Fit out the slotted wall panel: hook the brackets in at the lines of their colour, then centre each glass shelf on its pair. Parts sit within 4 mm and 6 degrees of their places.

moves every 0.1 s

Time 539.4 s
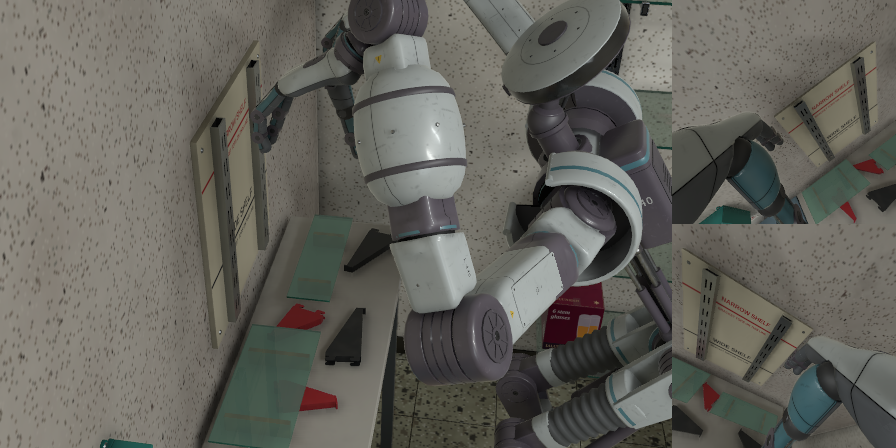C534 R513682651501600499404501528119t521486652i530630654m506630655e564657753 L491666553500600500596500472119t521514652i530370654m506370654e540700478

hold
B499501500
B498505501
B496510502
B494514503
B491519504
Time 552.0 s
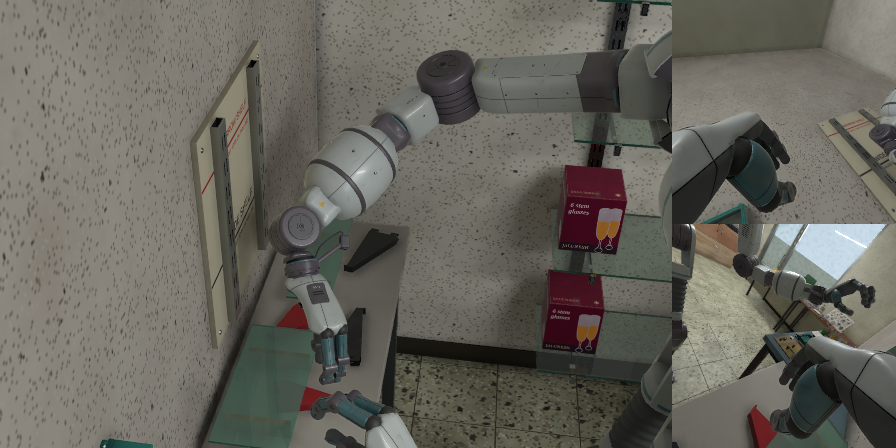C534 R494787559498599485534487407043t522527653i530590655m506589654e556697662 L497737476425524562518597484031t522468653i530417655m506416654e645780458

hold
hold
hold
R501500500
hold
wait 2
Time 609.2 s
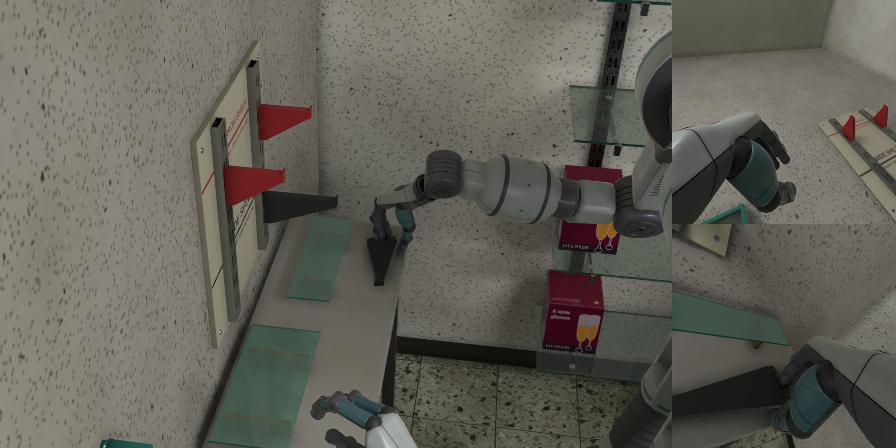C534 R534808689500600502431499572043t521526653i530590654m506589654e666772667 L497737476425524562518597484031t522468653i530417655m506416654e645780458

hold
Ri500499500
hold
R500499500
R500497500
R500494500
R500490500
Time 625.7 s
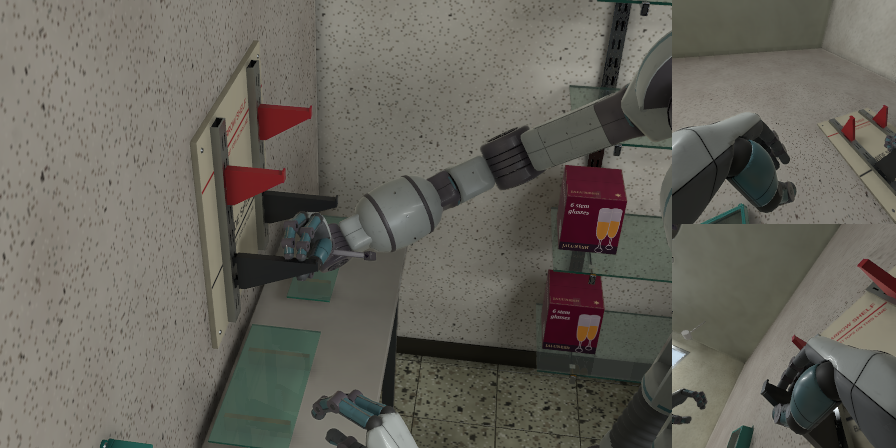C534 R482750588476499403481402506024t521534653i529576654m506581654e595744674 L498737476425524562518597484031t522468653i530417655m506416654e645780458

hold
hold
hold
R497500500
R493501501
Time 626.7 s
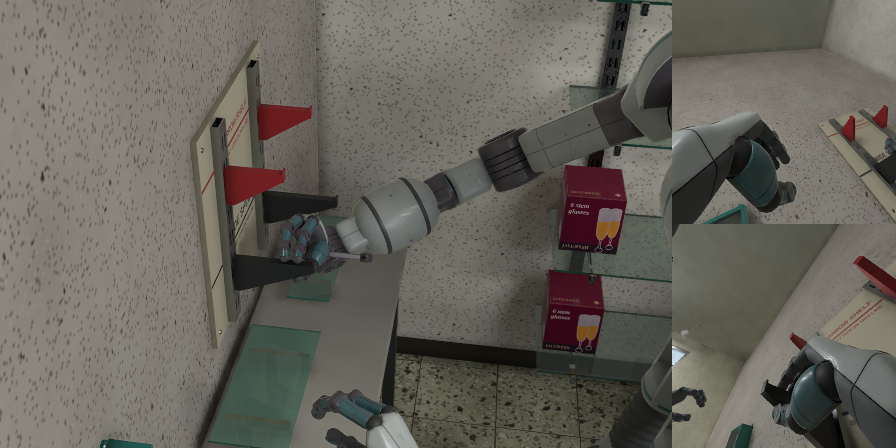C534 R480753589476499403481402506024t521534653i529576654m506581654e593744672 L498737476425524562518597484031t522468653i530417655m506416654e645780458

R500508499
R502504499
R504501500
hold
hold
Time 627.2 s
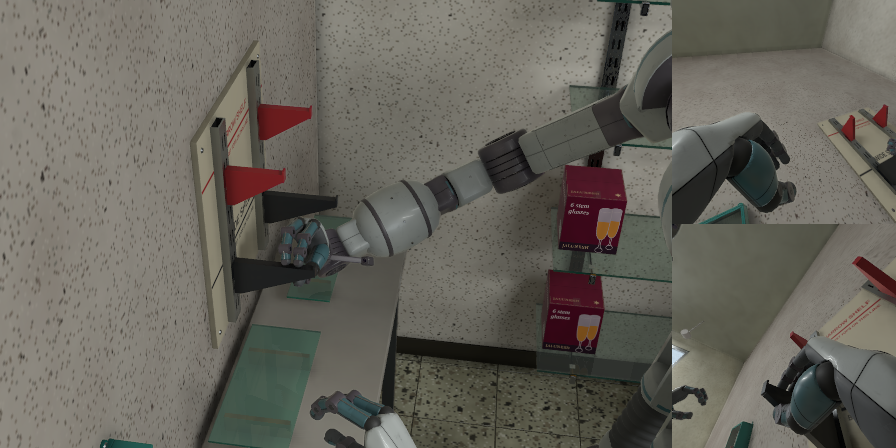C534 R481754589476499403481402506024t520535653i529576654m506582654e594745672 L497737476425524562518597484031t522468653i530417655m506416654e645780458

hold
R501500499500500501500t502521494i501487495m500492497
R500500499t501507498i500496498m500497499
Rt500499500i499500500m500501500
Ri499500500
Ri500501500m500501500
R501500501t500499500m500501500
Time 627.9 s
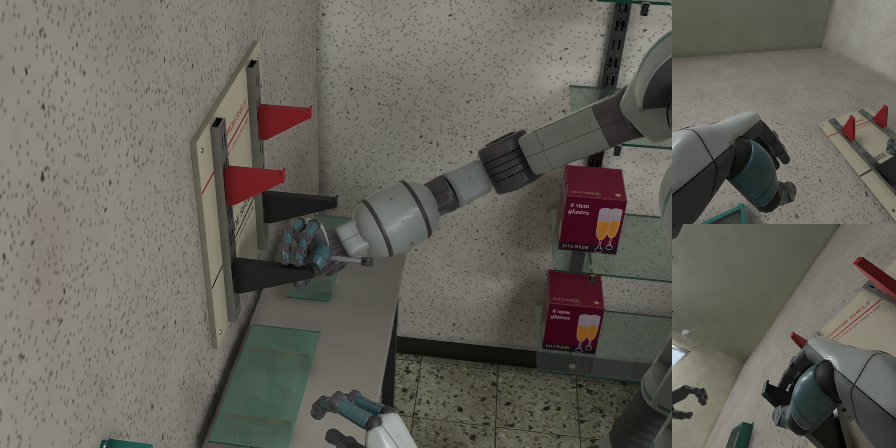C534 R481754588476499403482402506028t520532653i528578654m506583654e593745672 L498737476425524562518597484031t522468653i530417655m506416654e645780458

R502500503t500498500i500503500m500503500
R504500507t500494500i500509500m500507500
R508500512t501492500i501512500m500509500
R511500515t501494500e509496513
R508500511m500502500e506496510
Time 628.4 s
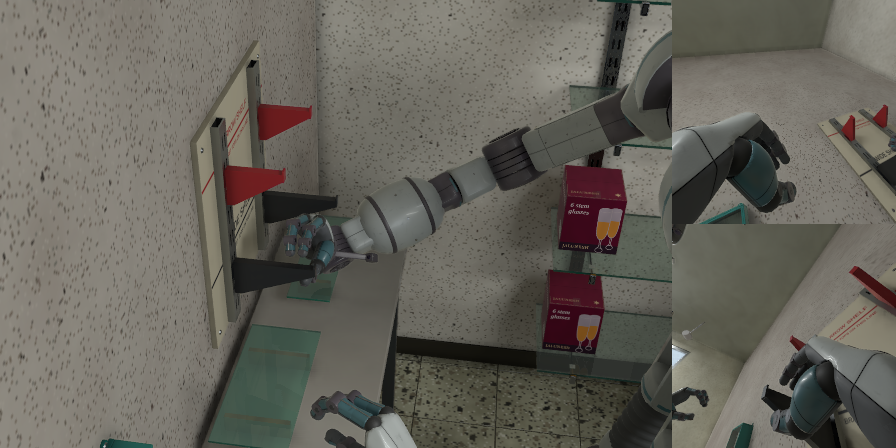C534 R484754593476499403481402506046t521525653i529590654m505593654e597745675 L497737476425524562518597484031t522468653i530417655m506416654e645780458

Rm500499500
hold
hold
hold
hold
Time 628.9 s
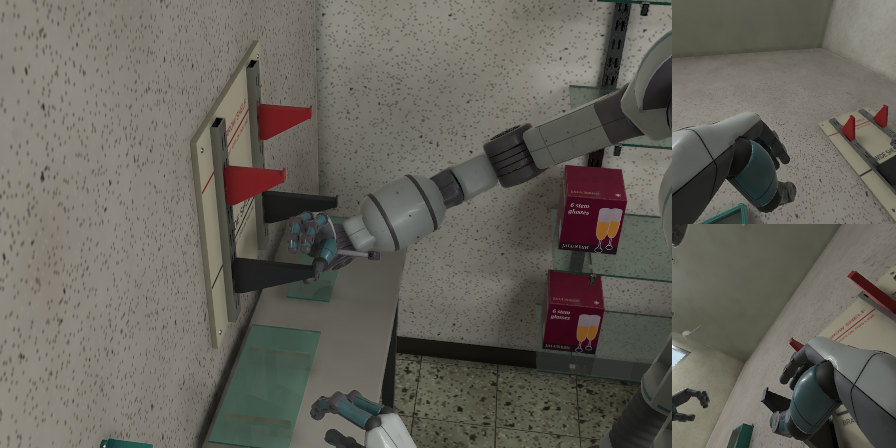C534 R485754594476499403482402506047t521524653i530591654m505592654e597744676 L497737476425524562518597484031t522468653i530417655m506416654e645780458

R506501506500502500500t500504500i500498500m500497500 L499502508499498497500
R511501510500505500500t500505500i500496500m500496500 L497506517498496494500e511496492
R515502512500511499500t500505500m500496500 L495512530498494492500e515496493
R515502510500516499500t500504500i500497500m500496500 L494517540497493492500e514497496
R515506510500519498500t500504500i500497500m500496500 L494522547497492492500e512499500
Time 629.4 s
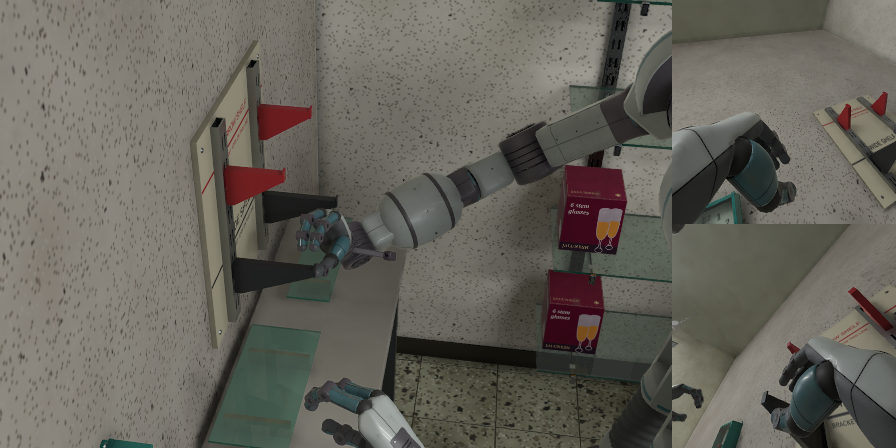C534 R489755598462500407481402508037t521529653i530587654m506587654e609747682 L495742487424533555529594483031t522468653i530417655m506416654e649779456

R515508510500519498500i500497500 L494525548498492493500e510500500
R514512511500519497500t501500500i500501501m500501501 L495528548498493494500e508501502
R513514513500520497500t501505499i500498500m500499500 L496529547498493495500e504500502
R513517516500520496500t500501500i500499500m500499500 L499531547498493496500e503500502
R513522519501519495500t500501500m500499500 L501534546497494497500e504505513
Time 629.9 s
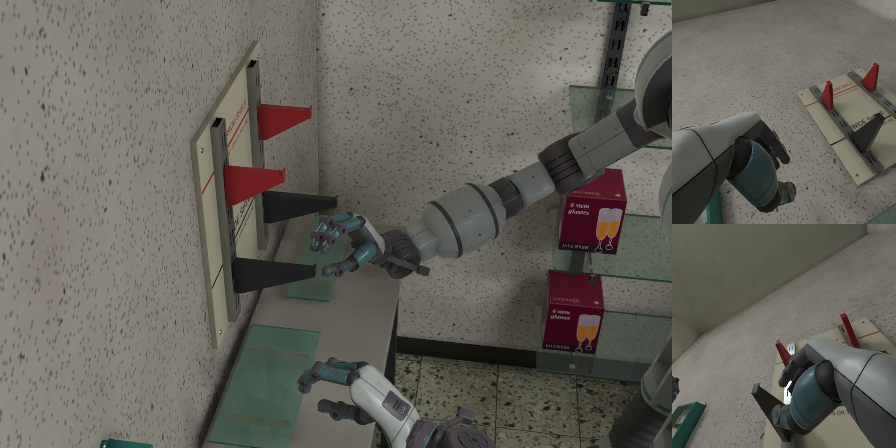C534 R495762605433504426480403513030t522534653i529585654m506584654e632756685 L492756511421543544541590485031t522468653i530417655m506416654e653779457

R513525524502519495500t500504499i500496499m500498499 L504536545497494497500e508512533
R512525528502519495500t500499500i501500500m501500500 L505534544498493498500e513516554
R513529532503519494500i500500501m500500501 L507537543498493498500e517513558
R513530535503518493500i500501501m500500501 L508537543498494499500e514508543
R514530538504518493500 L509537542498494499500e505502512
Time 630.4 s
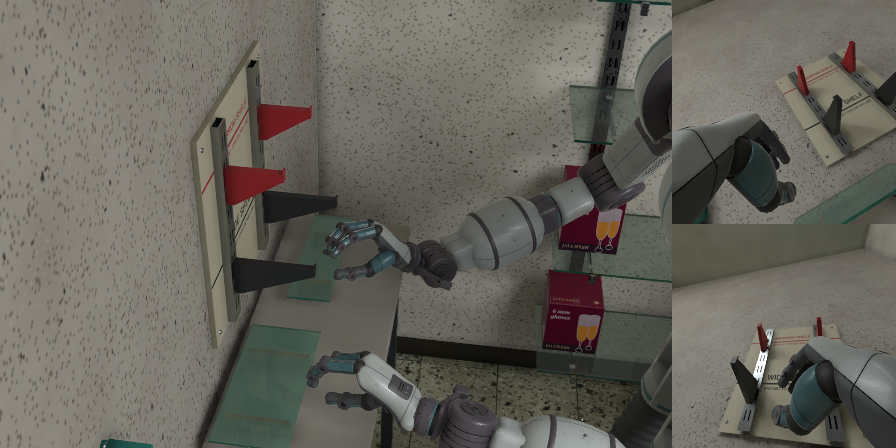C534 R501776622413515452474405516030t522533653i530584655m506584655e654763680 L495775534418547533546588486031t522468653i530417655m506416654e658785478

R515531539505517493500 L510540540498493499500e497499493
R516527541506517493500 L508537539498493501500e491500493
R516527542506517492500 L507536538499493502500e490502505
R518527542506516491500 L504535535499493502500e489504513
R517522542508516492500 L498528529499494502500
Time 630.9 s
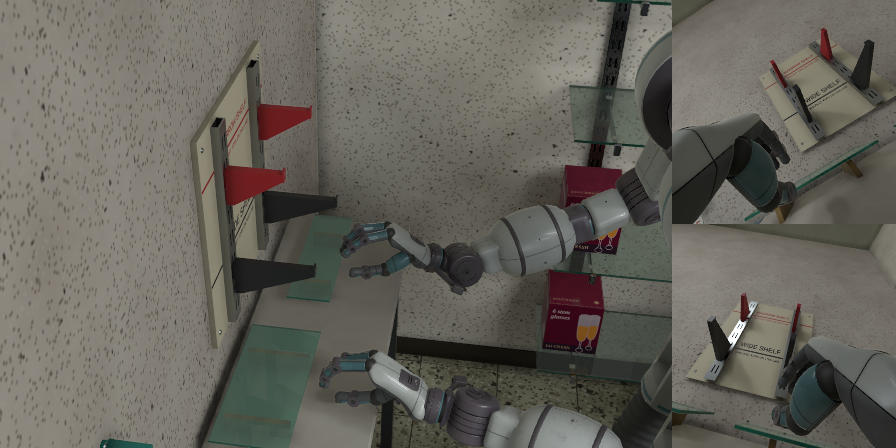C534 R510792644407532481465407515030t522533653i530584655m506583655e674768673 L499794554414547520546588490031t522468653i530417655m506416654e654786478

R515519538509516492500 L492523520499496501500
R511516531509515492500 L489517512499497501500
R505511523509513493500 L492508505
R501510516508511494500 L497503502
R497507509507508495500
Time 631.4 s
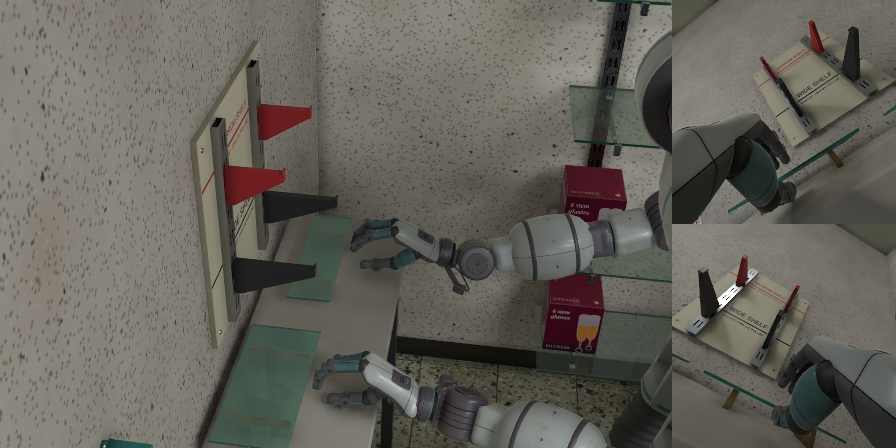C534 R515800660411545509456411510030t522533653i530584655m506583655e684775657 L495801560412545515544589491031t522468653i530417655m506416654e648787483

R495506505505506496500
R495503502
hold
hold
hold
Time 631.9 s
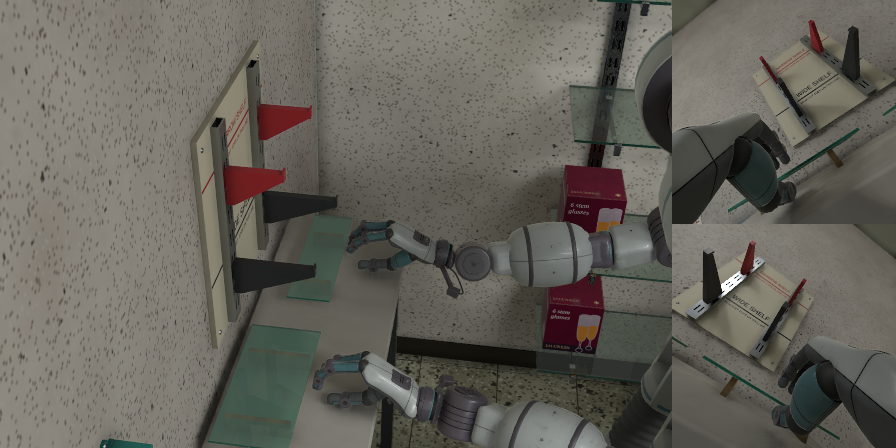C534 R513802662413547516454412508030t522533653i530584655m506583655e683778649 L495801560412545515545589491031t522468653i530417655m506416654e648787484

L493503502501499499500
L484505504502499498500
L477504506
L473502505
L472502504
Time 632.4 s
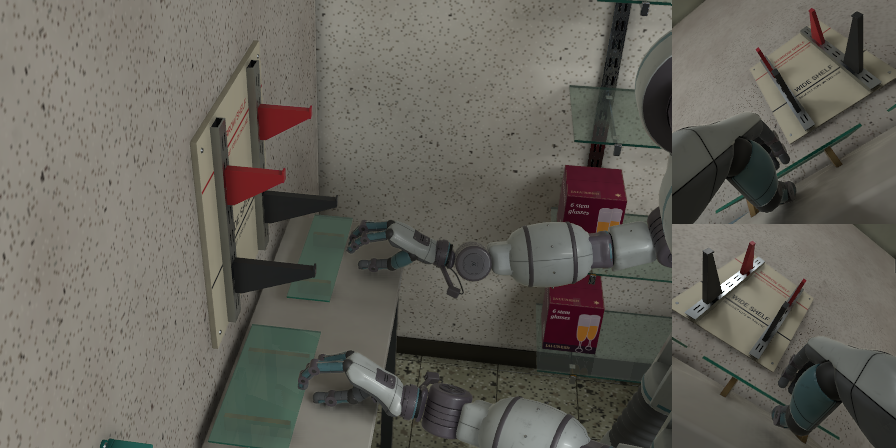C534 R513802662413547516454412508030t522533653i530584655m506583655e683778649 L487803562413546516546589493030t522466653i530417655m506416654e641788488

L472502504t500501501e473501507
L472502505e473500507
L472502504t499502501e473499507
L476501504t499504501e478499506
L483501503t499505501e484499504
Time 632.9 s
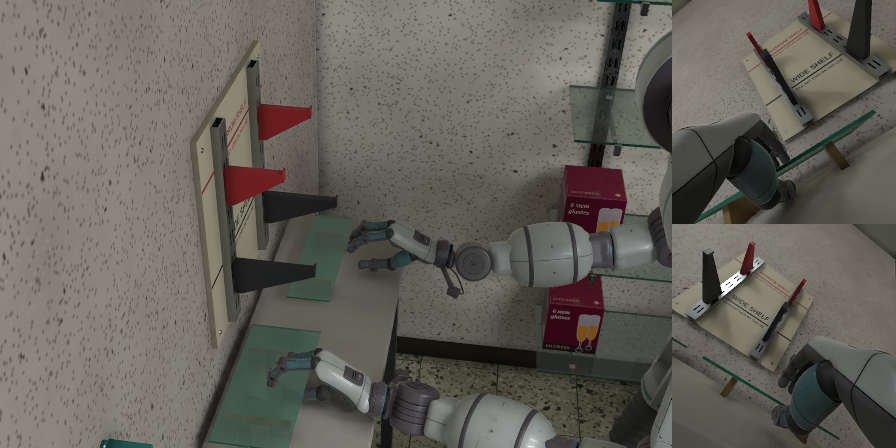C534 R513801662413547516454412508030t522533653i530584655m506583655e683778649 L473803564413547516546588493028t521465653i530417655m506416654e628788492

L492501502e492500502
Lt500507501e496500499
hold
Lt500507501
L500501500t500501501i500502500m500501501
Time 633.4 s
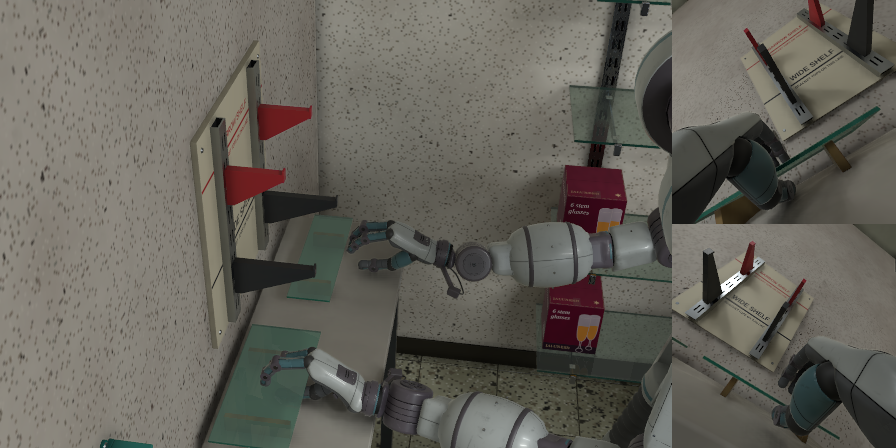C534 R513802662413547516454412508030t522533653i530584655m506583655e684778649 L471803565413547516546588493028t521465653i530417655m506416654e626788493

L500501500t500496500i500505500m500504500
L500500500i500505500m500505500
L500498500t500495500i500506500m500505500
Lt500496500i500500499m500505500
Lt500501500i500499500m500505500
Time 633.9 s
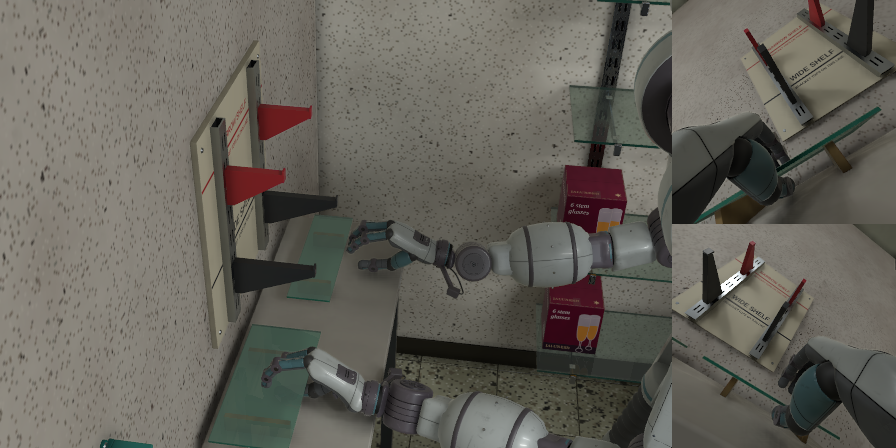C534 R513802662413547516454412508030t522533653i530584655m506583655e683778649 L471803565413547516546589493019t521460654i530421655m506422655e626788493

L500499500t500496499i500505499m500502499
Lt501484495i500513497m500505497
Lt503474491i500518494m500508496
Lt503475490i499518493m500509496
Lt502483494i499519493m500510496
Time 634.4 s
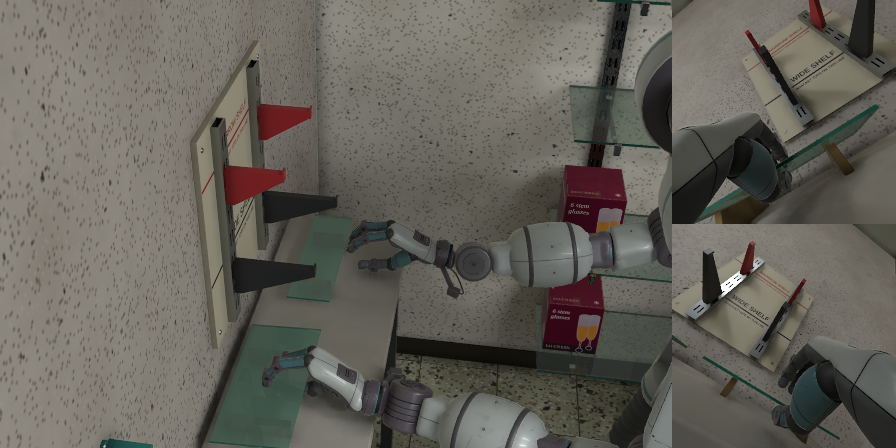C534 R513802662413547516454412508030t522533653i530584655m506583655e683778649 L471802565412546516545589493005t522450650i529425654m506424654e626788492

L500501500t502484494m501511496
L500501500500500499500i500519493
L501500500500500500500t502484494
L501498500500500501500
L502496500500500502500
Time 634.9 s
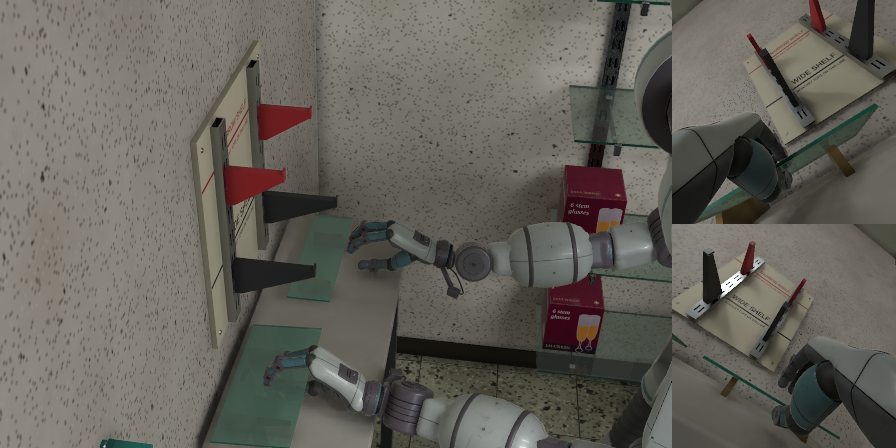C534 R513802662413547516454412508030t522533653i530584655m506583655e684778649 L471801565411543516543590494004t522451651i530427654m506426654e625788491

L503493499501500503500t502482493i499519493
L504491499501500504500
L505490500501500506500
L508491499501500507500
L512492497501500508500
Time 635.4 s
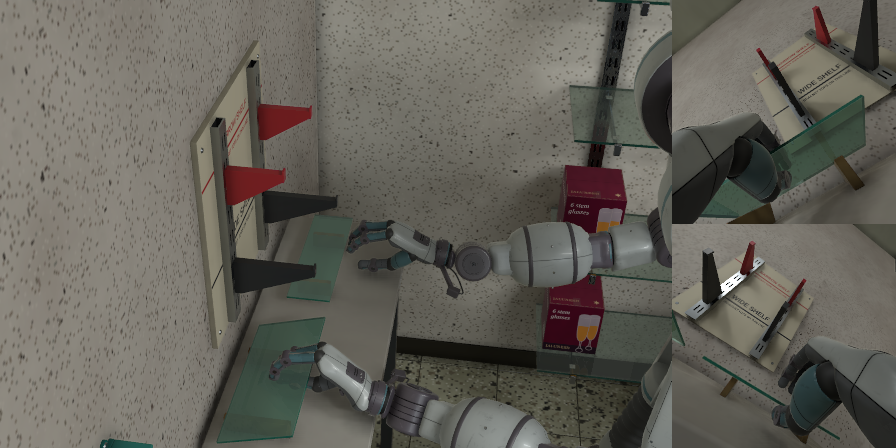C534 R513801662413547516454412508030t522533653i530584655m506583655e683778649 L474796564407534516534594495001t522449650i529428654m506427653e624787486

L518494497501500510500t502483494i500518492m500508496
L522495497502500511500
L525496496502500512500
L525496496502500512500e501497486
L517498497501500508500e499497490
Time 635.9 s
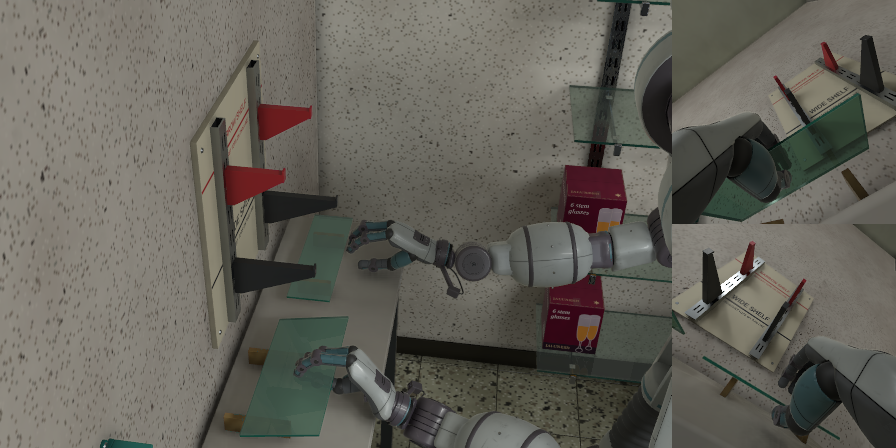C534 R513801662413547516454412508030t522533653i530584655m506583655e683778649 L485793562403515517515599499000t522449650i529428654m506427653e625786478

hold
hold
hold
hold
hold
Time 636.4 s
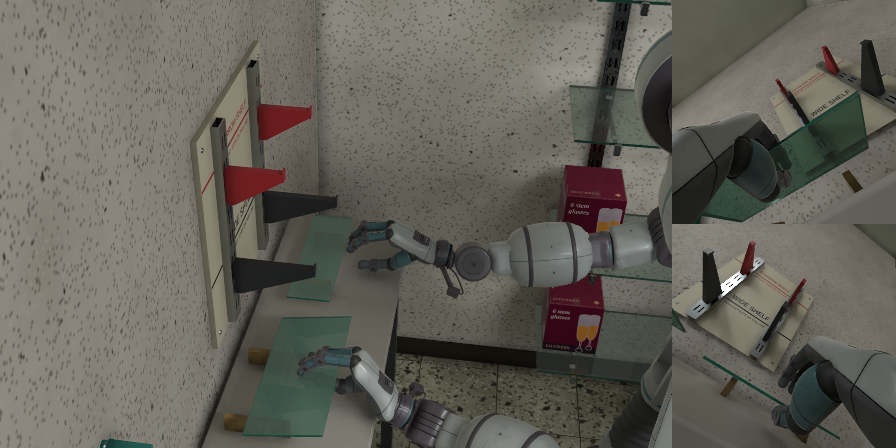C534 R513802662413547516454412508030t522533653i530584655m506583655e683778649 L486793562402514517514599499000t522449650i529428654m506427653e625785477

L501499499
Lt502485495i500519492m500509496
hold
hold
L508494498
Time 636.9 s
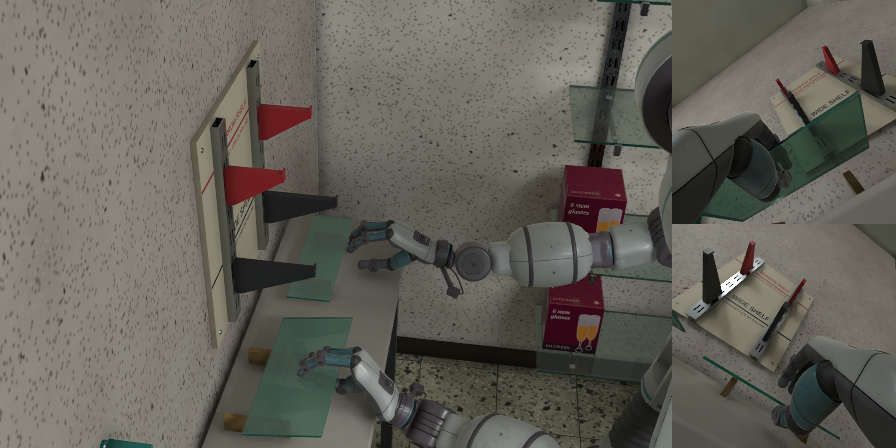C534 R513802662413547516454412508030t522533653i530584655m506583655e683778649 L486793562402514517514599498000t522449650i530429654m506428654e625785477

L517487496
L527478493501500501500
L533471492501500502500
L536465491500500503500
L536461491500500503500e530495480
